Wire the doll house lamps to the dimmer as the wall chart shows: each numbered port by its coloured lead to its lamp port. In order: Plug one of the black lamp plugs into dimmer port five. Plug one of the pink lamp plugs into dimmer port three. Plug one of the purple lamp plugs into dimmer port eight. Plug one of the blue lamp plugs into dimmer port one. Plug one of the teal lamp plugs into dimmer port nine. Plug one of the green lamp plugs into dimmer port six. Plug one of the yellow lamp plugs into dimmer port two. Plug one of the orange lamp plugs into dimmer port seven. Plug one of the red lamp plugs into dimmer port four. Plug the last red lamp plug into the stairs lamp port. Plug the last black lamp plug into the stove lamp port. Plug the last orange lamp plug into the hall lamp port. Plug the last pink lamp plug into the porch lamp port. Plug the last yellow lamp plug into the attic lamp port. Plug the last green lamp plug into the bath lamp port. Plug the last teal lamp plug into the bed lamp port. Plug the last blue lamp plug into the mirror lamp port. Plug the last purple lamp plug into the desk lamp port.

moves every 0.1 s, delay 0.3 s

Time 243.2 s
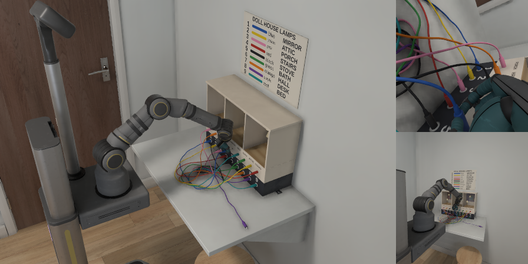C533 R532773632542591505453517587002t515529590i515548592m506538552e459690592

R504500501501491499500
R505500501501493499500
R506500503
R506499503
R505500502
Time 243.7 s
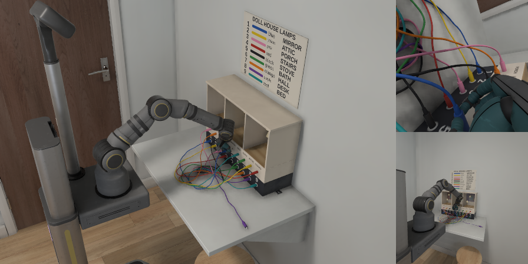C533 R533773633543590509446517583002t515529590i515548592m506538552e461692591

hold
Rt501510496i502491495
Rt501511494i502489493
Rt502513493i503487492
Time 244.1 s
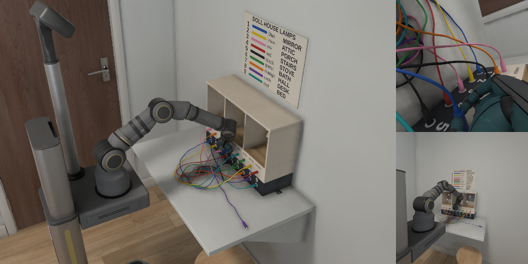C533 R534773634543590510444517581002t516529590i515548592m506538552e462694592

Rt502515491i502485490
R503500502t502517490i501484489
R506500503
R508500503i503484490
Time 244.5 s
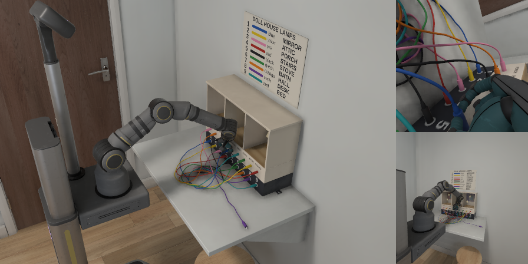C533 R535773634543590510444517581001t516529590i517548591m506538552e462694592

R510499504t501516491
R510499503
R511499503
R509500501
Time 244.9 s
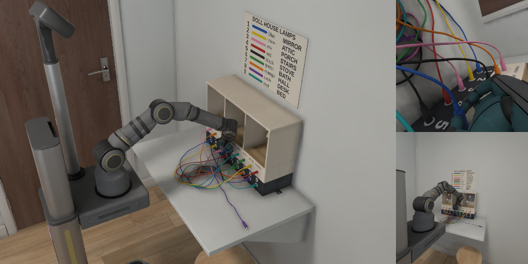C533 R535773635542590510444517581001t518530589i516548591m506538552e463696592

hold
R502500498
R497500496
hold
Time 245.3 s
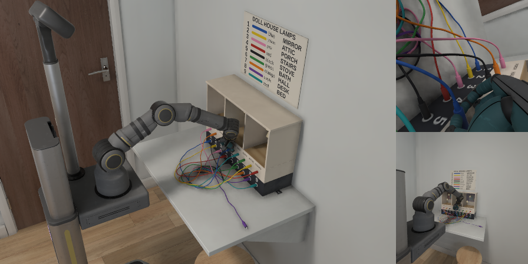C533 R537773635542590510444517581000t518530589i516548591m506538552e464698592

R498500497
hold
hold
Rt500512494i502487492
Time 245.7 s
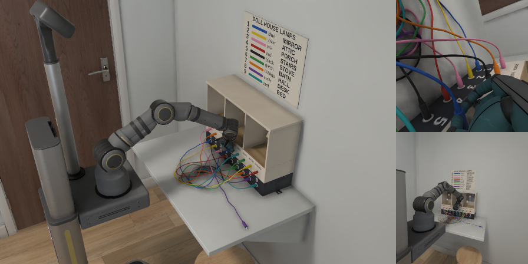C533 R536773635543590510444517581000t516530590i516548592m506538552e463696592

Rt500504498i501495498
Rt500499500i499500500
Ri499501500
Rt501498500i500502500
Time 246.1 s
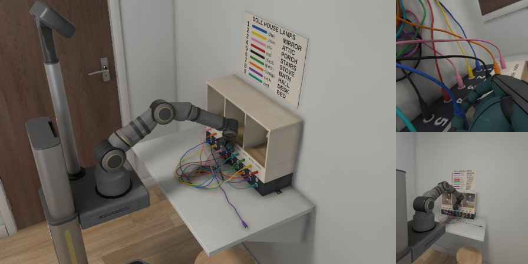C533 R536773635543590510444517581002t516529590i516549592m506538552e463696592

Rt500498499i500502499
Rt500495501i500505499m500499502
Rt499496500i499505499m500499505
Rt499498501i499503500m500498506
Rm500499506
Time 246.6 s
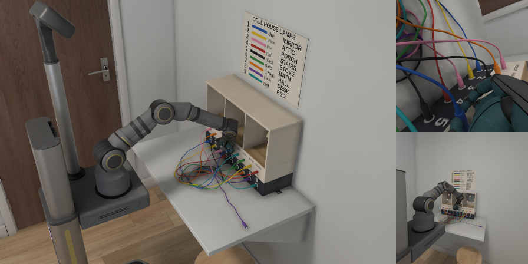C533 R536773634543590510444517581006t516526590i515552592m506538552e463696592

Rt499500500m500500505
Rm500500504
hold
hold
